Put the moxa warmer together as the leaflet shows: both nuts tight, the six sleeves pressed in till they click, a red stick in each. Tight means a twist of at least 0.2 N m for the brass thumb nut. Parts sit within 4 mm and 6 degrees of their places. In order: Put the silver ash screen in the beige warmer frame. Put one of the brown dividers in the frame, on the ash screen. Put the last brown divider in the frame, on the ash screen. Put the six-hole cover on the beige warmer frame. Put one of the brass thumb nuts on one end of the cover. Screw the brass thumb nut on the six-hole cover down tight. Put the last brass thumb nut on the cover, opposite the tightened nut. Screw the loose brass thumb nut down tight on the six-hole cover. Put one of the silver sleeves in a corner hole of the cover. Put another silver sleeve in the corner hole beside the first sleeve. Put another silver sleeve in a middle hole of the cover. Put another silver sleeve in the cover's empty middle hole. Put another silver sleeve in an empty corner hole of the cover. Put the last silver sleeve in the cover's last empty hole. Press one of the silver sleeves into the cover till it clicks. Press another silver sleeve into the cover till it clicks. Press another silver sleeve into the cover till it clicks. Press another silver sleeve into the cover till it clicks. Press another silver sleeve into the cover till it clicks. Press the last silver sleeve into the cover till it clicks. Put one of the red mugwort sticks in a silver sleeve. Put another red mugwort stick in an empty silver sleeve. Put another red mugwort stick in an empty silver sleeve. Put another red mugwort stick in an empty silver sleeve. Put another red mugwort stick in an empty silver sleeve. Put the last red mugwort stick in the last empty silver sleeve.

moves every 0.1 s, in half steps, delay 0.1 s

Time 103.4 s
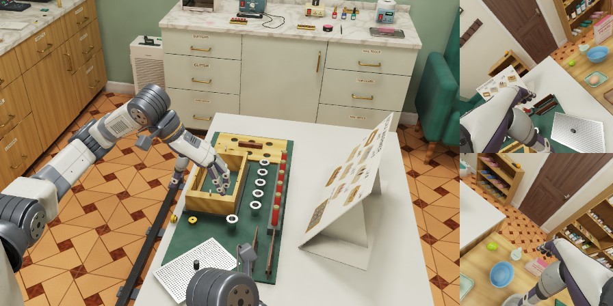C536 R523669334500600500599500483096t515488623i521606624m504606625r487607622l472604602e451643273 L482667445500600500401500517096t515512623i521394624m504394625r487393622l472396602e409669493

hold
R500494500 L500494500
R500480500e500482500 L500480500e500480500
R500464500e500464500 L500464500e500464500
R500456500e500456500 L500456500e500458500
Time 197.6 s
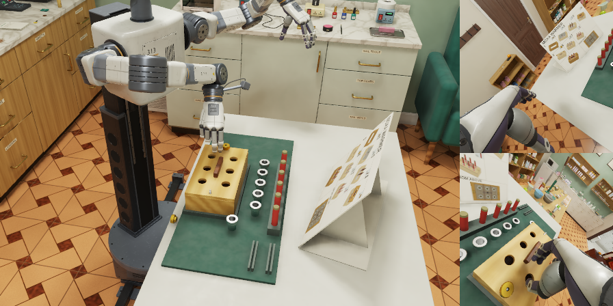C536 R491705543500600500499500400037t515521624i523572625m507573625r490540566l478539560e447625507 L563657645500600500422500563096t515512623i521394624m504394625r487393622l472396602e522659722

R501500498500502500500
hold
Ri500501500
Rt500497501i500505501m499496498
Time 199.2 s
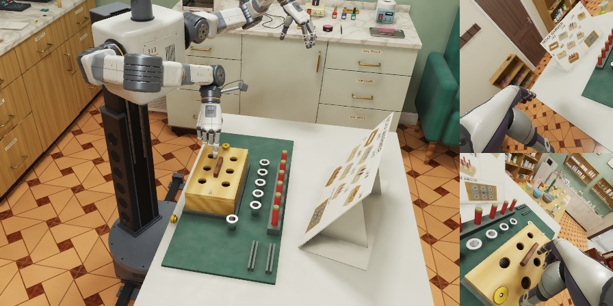C536 R489705539502600500498500400059t515496625i515595626m506543575r490540566l478539560e445625506 L563657646500600500422500562096t515512623i521394624m504394625r487393622l472396602e522659722

R445504420500508476500t500510500i500489500e398502444
R442508415498510470500t500511500i500489500e383506445
R440510417497510469500t500513500i500489500e373524449
R444514422497510469500t500511500i500495500e364558452
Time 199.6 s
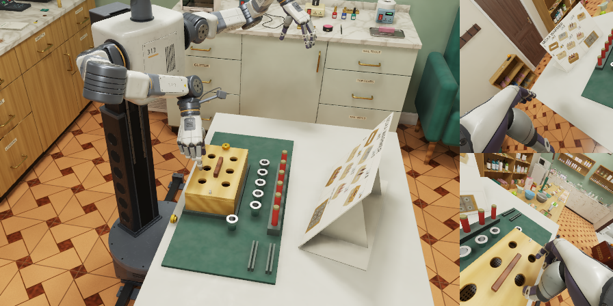C536 R477706520524597498491500400035t515511625i515580626m506543574r490540566l478539560e417627491 L563657645500600500422500563096t515512623i521394624m504394625r487393622l472396602e522659722

R445520424495510468500t500503500i500495500e352584458
R444526422495512468500t500502500i500497500e344600477
R444532422493512467500t500498500i500499500e346592500
R446542425492510468500t500509499i500491499m500500499r500500499l500500499e359570516
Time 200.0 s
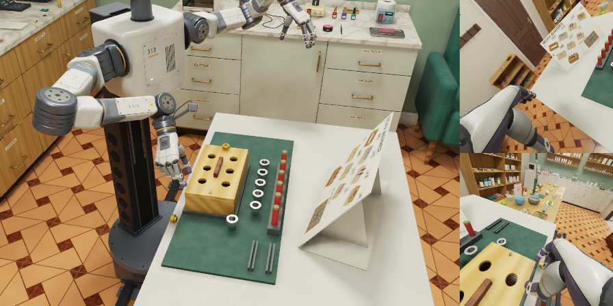C536 R466711503546589492483500401028t515516625i515576626m506543574r490540566l478539560e384647486 L563657645500600500422500563096t515512623i521394624m504394625r487393622l472396602e522659722

R453552434493510471500t500502500i500499500m500501500r500499500l501500500e382554529
R466560451494508477500t500509499i500491499m500500499r500500499l501500499
R476564467495506482500t500498500i500503500m500500501r500500501l501500500
R488552482498504489500e486526507
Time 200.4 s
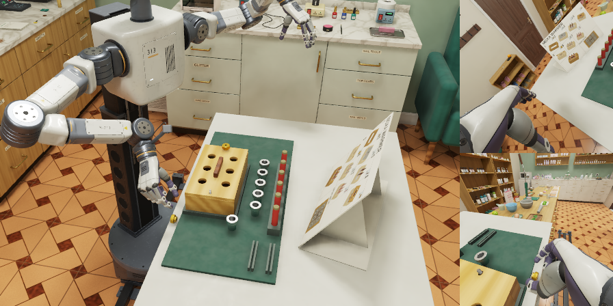C536 R458723492560579486477500403019t515523624i515570625m506543574r490540566l479539559e367656491 L562656645500600500422500562096t515512623i521394624m504394625r487393622l472396602e522659722

R496536492499502494500e498522503
R499522497499500497500
R500512500499500497500
hold
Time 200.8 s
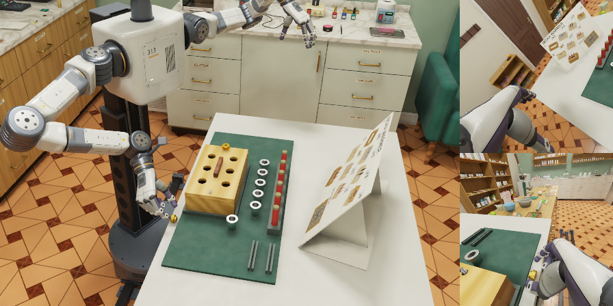C536 R458728490563577485477500403025t515519624i515575625m506543575r490540566l479539559e366659491 L563657645500600500422500562096t515512623i521394624m504394625r487393622l472396602e522659722

R500502500
hold
hold
R502518501
R504534501502502501500e513524499
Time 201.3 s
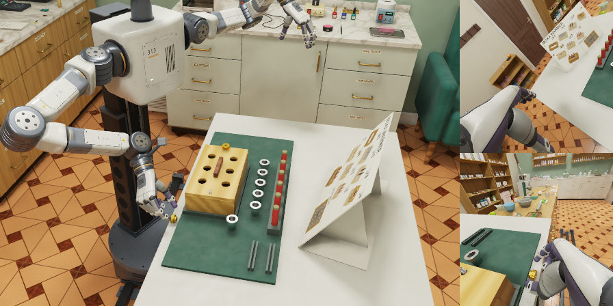C536 R458730491563576485476500403025t515519624i515575625m506543575r490540566l479539559e367659491 L563657645500600500422500562096t515512623i521394624m504394625r487393622l472396602e522659722

R504534501
R500528500
R500516500
hold
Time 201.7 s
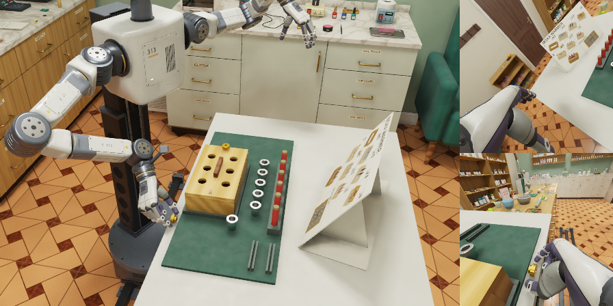C536 R458736491562577485476500403025t515519624i515575625m506543575r490540566l479539559e369663491 L563657645500600500422500563096t515512623i521394624m504394625r487393622l472396602e522659722

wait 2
Rt500512500i500489500
hold
Rt500511500i500489500
Rt500504499i500496499m500500499r500500499
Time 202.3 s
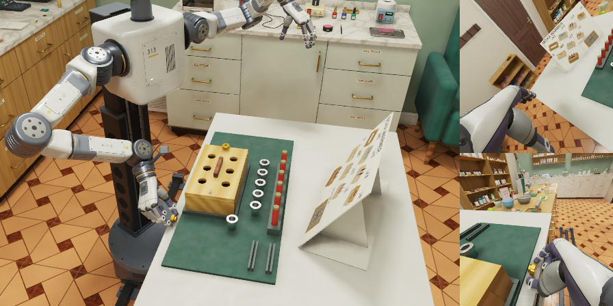C536 R458736491562577485476500403012t515528624i515566626m506543575r490540566l479539559e369663491 L563657645500600500422500562096t515512623i521394624m504394625r487393622l472396602e522659722

Rt501509497i501490497m500500497r500500497l500500498
Rt501516495i502485495
R501490498499500504500i502485495m500500497r500500497l500500497
R503474495502500511500t501516495i502484495m500500497r500500497
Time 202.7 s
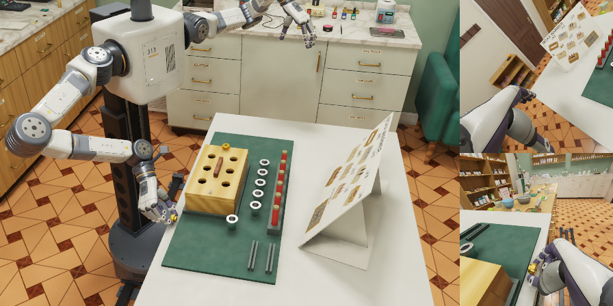C536 R458736491562577485476500403009t515530624i515565625m506544572r490540564l479539558e369663491 L563657645500600500422500562096t515512623i521394624m504394625r487393622l472396602e522659722

R508466488505500521500m500500497r500500497l501500498
R515470481508498532500m500500497r500500497l501501498
R518480476509498537500m500500497r500500497l501501498
R518484476510498538500
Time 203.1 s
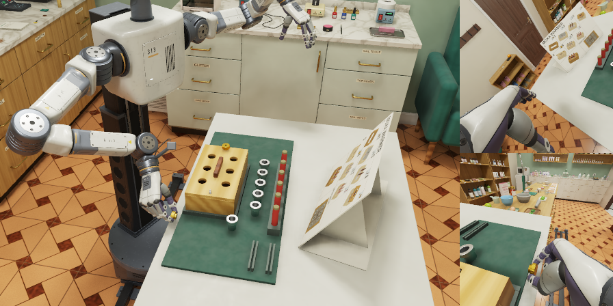C536 R460730488547588488476500403009t515530624i515565625m506544569r490540561l479540555e373659489 L563656646500600500422500562096t515512623i521394624m504394625r487393622l472396602e522659722

R518488476510498538500m500500497r500501497l500500498e551480486
R517492478509500537500e558480486
R519492479508500539500i503484495m500500497l500500498
R518494481508498539500
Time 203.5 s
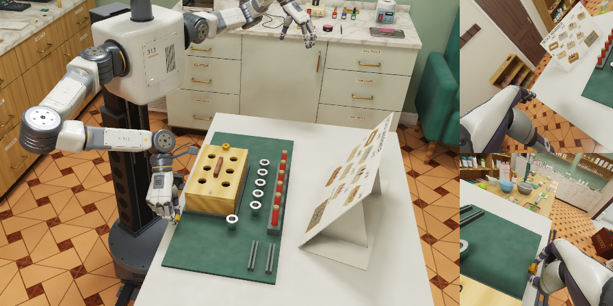C536 R463728483521598495477500403009t515530624i515565625m506544565r490541558l479540553e385655486 L563657645500600500422500563096t515512623i521394624m504394625r487393622l472396602e522659722

R518496481509498537500m500501498r499501499l500501499
R517498478509500537500
R517498478509500537500
R516498480508498539500t502515496r500501499l500501499
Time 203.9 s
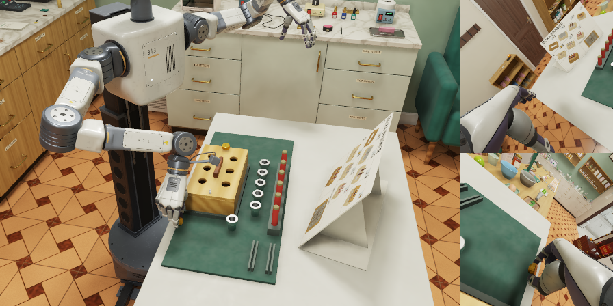C536 R465728479492600502478501403009t515530624i516565625m506545563r490542557l478541551e399654486 L563656645500600500422500562096t515512623i521394624m504394625r487393622l472396602e522659722

R516498480508498539500
R517500478508498539500e571492509
R517502478507498536500
R517502478507498536500
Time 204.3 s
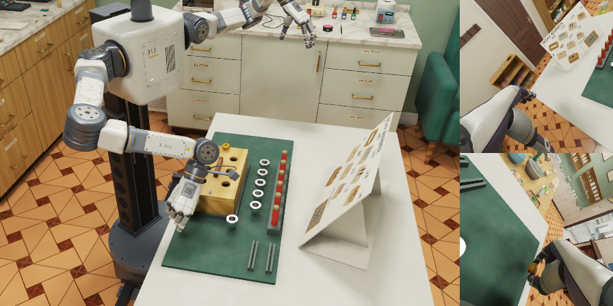C536 R468727474464593508479501402010t515530624i516565625m506545563r490542556l478542551e414653487 L563656645500600500422500562096t515512623i521394624m504394625r487393622l472396602e522659722

R517504478508500539500
R518504476508500539500
R518506473507498536500
R518508473505498532500
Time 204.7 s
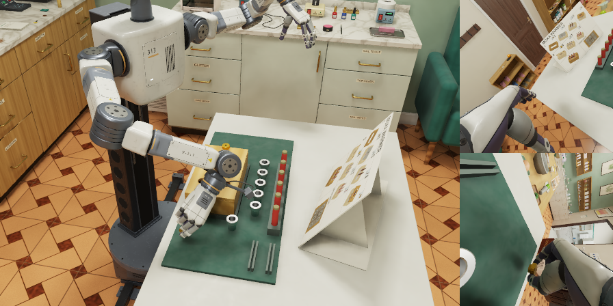C536 R470727470442581513479501402010t515530624i516565625m506545563r490542556l478542551e427655491 L563657645500600500422500562096t515512623i521394624m504394625r487393622l472396602e522659722

R513510480503498524500
R508514488502498516500
R503512492501498510500
R502510497
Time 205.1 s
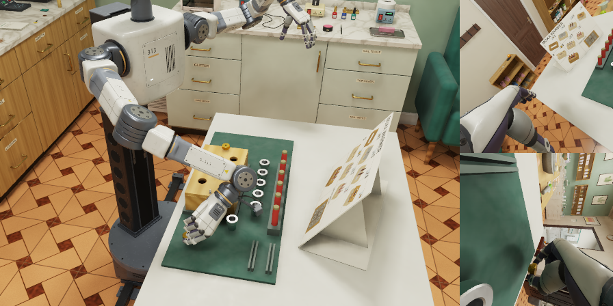C536 R473730466427567515480500402010t515530624i516565625m506545563r490542556l478542551e440661498 L563657645500600500422500562096t515512623i521394624m504394625r487393622l472396602e522659722

hold
R500502500500500500500
hold
hold
